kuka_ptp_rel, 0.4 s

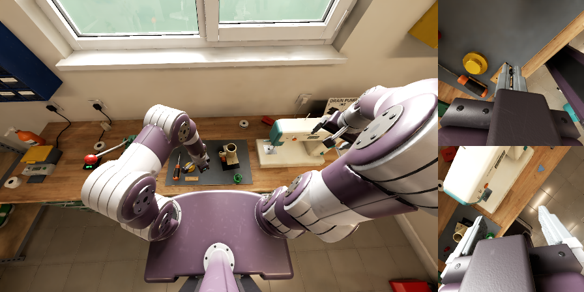R joints 42 -4 -1 127 0 39 0, 303 -411 442, 24 -21 -95, -68 -73 0, 94. L joints -22 9 68 91 -2 11 -36, 321 85 124, 1 0 -100, -86 -50 -1, 8. Torso joints 885. Base. Camera 9 -2 886, 52 -1 -86, -2 -100 0

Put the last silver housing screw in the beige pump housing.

R: PTP_REL {A1 0.01, A2 -0.04, A3 -0.02, A4 0.00, A5 0.01, A6 0.06, A7 -0.02}
L: PTP_REL {A1 -11.98, A2 7.20, A3 -9.48, A4 -10.34, A5 -0.70, A6 12.73, A7 0.93}
L: GRIP(0.0)
